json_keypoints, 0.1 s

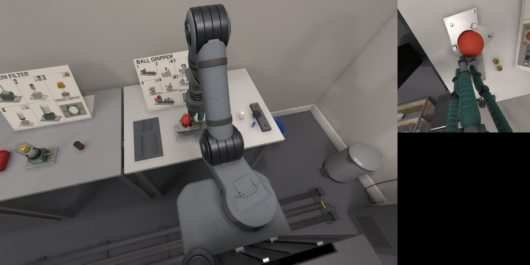R 496 43 122, 1 0 -100, 90 44 1, 30. Camera 6 153 844, 51 -12 -85, -23 -97 0
{"arm": {"points": [495.3, 43.2, 241.7, 473.8, 31.6, 121.5, 518.6, 53.8, 121.8]}}

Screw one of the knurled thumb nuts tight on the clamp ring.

{"arm": {"points": [495.3, 44.0, 234.9, 481.5, 23.8, 114.7, 511.1, 64.2, 115.0]}}
